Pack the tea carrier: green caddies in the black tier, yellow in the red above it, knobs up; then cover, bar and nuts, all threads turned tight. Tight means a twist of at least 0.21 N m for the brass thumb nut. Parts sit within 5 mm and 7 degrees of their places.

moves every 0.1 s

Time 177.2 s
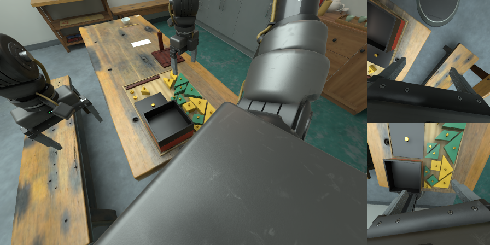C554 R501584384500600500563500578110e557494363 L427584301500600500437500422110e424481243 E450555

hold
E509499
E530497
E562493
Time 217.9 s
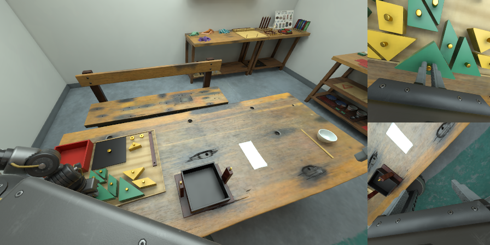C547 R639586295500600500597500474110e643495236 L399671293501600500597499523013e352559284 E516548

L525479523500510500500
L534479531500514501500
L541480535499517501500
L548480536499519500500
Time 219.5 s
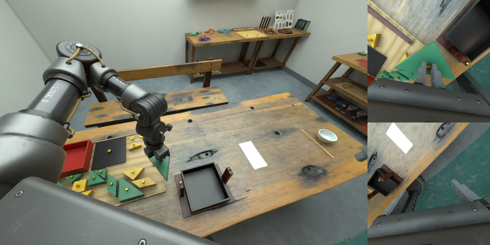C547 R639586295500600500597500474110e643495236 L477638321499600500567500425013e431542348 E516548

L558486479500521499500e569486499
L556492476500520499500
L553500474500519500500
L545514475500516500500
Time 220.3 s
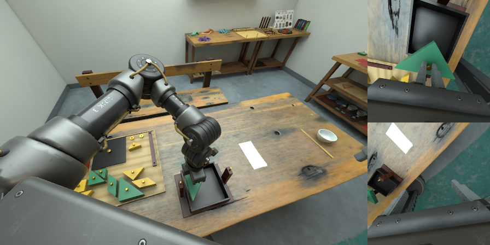C547 R639586295500600500597500474110e642496236 L512649305500600500529500404013e473553343 E516548

L502547498e505538495
L499536500e499529497
L499523500e496524498
L499510500e496514499
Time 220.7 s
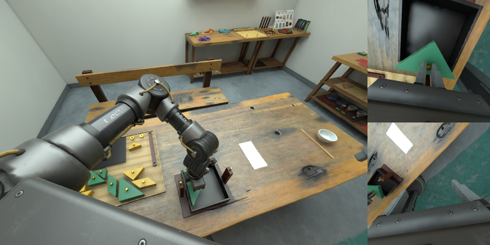C547 R639586295500600500597500474110e643495236 L513664304500600500528500404013e474566342 E516548

L499504500e498507499
hold
hold
hold
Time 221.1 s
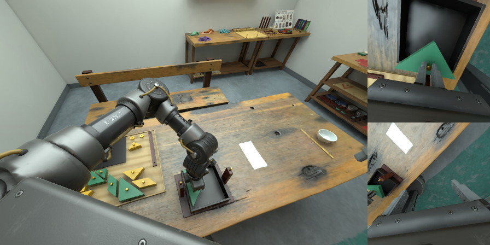C547 R639586295500600500597500474110e643496236 L513665305500600500528500404013e474568342 E516548

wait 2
L500501500
L501503501
L501506501500501500500
L501510500
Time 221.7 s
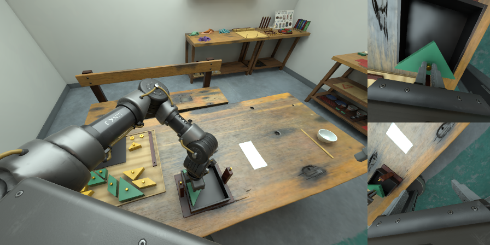C547 R639586295500600500597500474110e643496236 L513666305500600500528500404013e474569341 E516548

L500513500
L500516500
L500516500
L500517500
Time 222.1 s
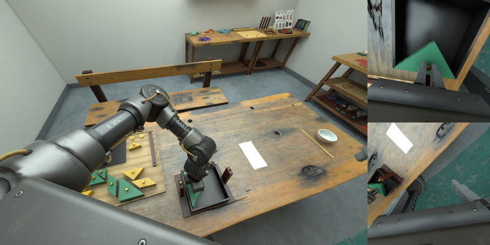C547 R639586295500600500597500474110e643496236 L514673305500600500527500404013e474574340 E516548

L499515500
L499515499
L498512500
L498510500
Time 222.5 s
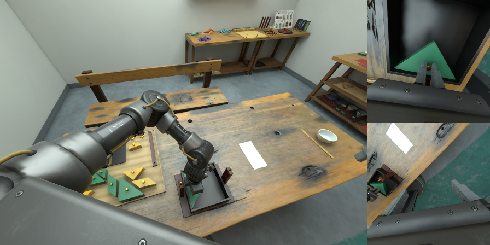C547 R639586295500600500597500474110e643496236 L513679305500600500527500404013e473579339 E516548

L499506500
L499504499
L500502500
hold
hold
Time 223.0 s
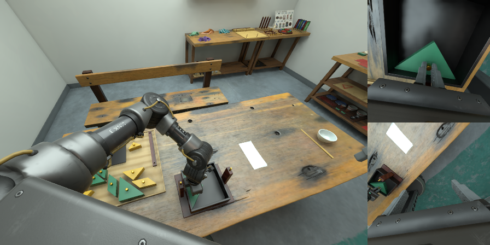C547 R639586295500600500597500474110e643496236 L513681305500600500527500404013e473580339 E516548

hold
L500500500
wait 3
L500500500500500500510
L500500500500500500508
hold
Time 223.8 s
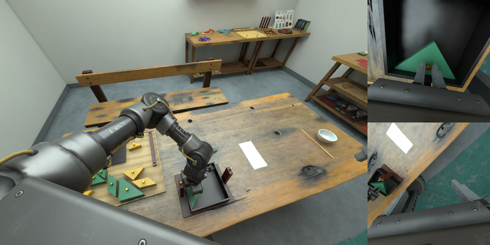C547 R639586295500600500597500474110e643496236 L513681305500600500527500404021e473580339 E516548

hold
hold
L499495500
L499488500
L500475500
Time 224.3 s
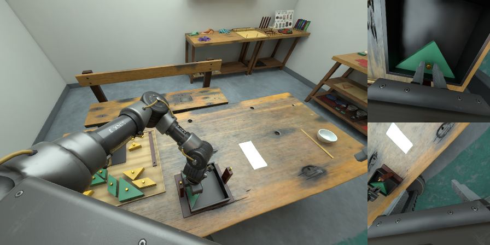C547 R639586295500600500597500474110e643496236 L513679305500600500527500404021e473579339 E516548

L500464500500500500507
L498456501
L496453502
L489452506
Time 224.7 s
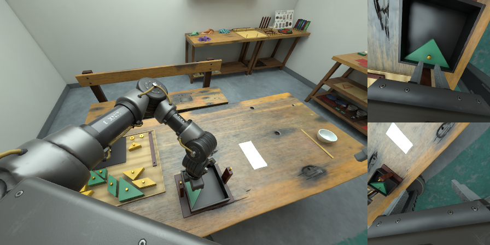C547 R639586295500600500597500474110e643496236 L512662305501600500527500404028e472566342 E516548

L480453510
L468461515
L459474517e458472512
L449491519
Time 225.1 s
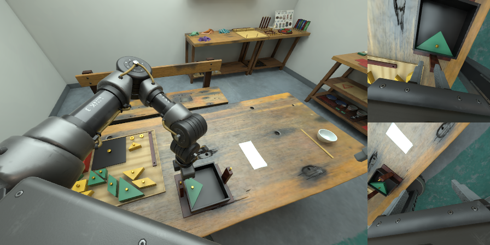C547 R639586295500600500597500474110e643496236 L501646310501600500527500404028e460552347 E516548

L443506517
L438516513
L438520509
L437521503
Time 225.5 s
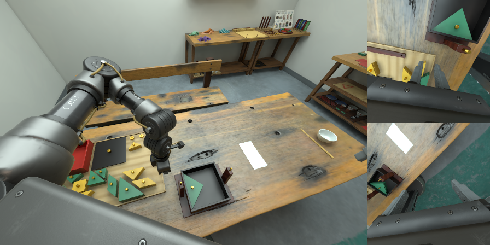C547 R639586295500600500597500474110e643495236 L477651316501600500527500404028e433555348 E516548

L437521498e433517486
L438520491
L438521486
L441521482
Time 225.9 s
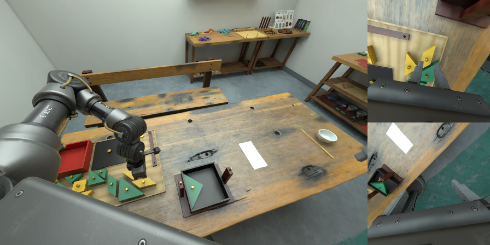C547 R639586295500600500597500474110e643496236 L452659313500600500527500404028e404563340 E516548

L446521480
L456520481
L465521482
L475521486e468514470
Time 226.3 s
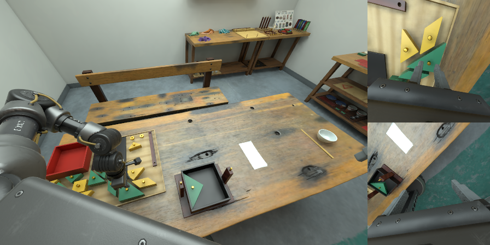C547 R639586295500600500597500474110e643496236 L433668305500600500527500404028e382570325 E516548

L485520491e480514478
L492513496e490509487
L497506499e497504495
Le500500499
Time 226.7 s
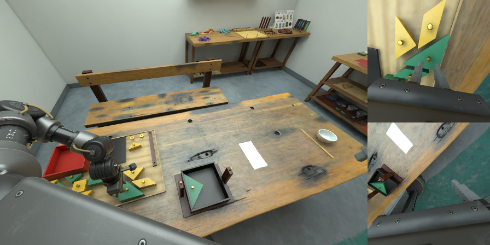C547 R639586295500600500597500474110e643495236 L429674302500600500527500404028e376573319 E516548

hold
hold
hold
hold
L501508500
